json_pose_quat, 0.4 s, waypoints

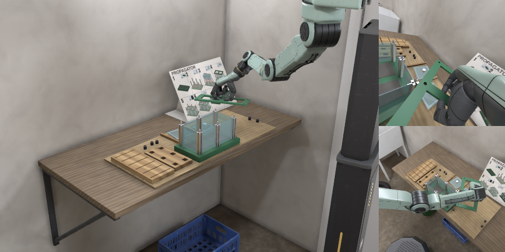R 645 -400 1027, -2 17 -99, 97 25 2, 8, tips 22 36 128, 24 73 130, 8 54 76, -13 51 67. Base. Camera -345 1640 1913, 46 -79 -41, -86 -50 0
{"arm": {"position": [0.645, -0.400, 1.027], "rotation": [0.061, -0.610, -0.788, -0.060], "gripper": 0.008, "thumb": [0.022, 0.036, 0.128], "index": [0.024, 0.073, 0.130], "middle": [0.008, 0.054, 0.076], "ring": [-0.013, 0.051, 0.067]}, "base": [0.000, 0.000, 0.000]}

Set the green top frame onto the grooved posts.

{"arm": {"position": [0.628, -0.292, 1.047], "rotation": [0.048, -0.403, -0.913, -0.035], "gripper": 0.000, "thumb": [0.023, 0.049, 0.123], "index": [0.026, 0.060, 0.124], "ring": [-0.013, 0.051, 0.068]}}
